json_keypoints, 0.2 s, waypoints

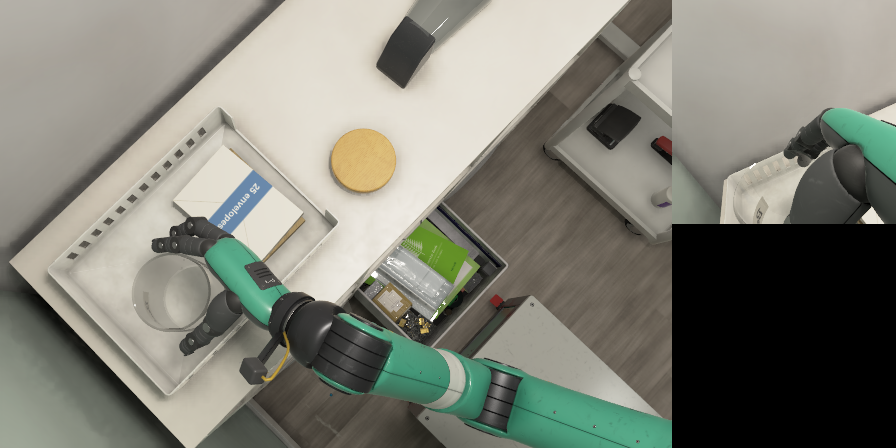R 750 321 1260, 40 66 -64, 86 -51 0, 116, tips 22 -10 153, 30 126 155, 6 127 154. Camera 577 213 2125, 10 -11 -99, -72 -70 0
{"arm": {"points": [702.4, 242.4, 1336.9, 691.6, 356.1, 1259.6, 808.2, 286.4, 1260.2], "thumb": [21.6, -10.1, 152.8], "index": [29.8, 125.5, 154.7], "middle": [5.8, 126.6, 154.5]}}

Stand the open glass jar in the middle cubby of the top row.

{"arm": {"points": [702.4, 242.3, 1337.0, 696.3, 353.2, 1259.7, 803.6, 289.1, 1260.2], "thumb": [21.6, -3.4, 152.9], "index": [29.8, 120.0, 154.7], "middle": [5.8, 120.9, 154.4]}}
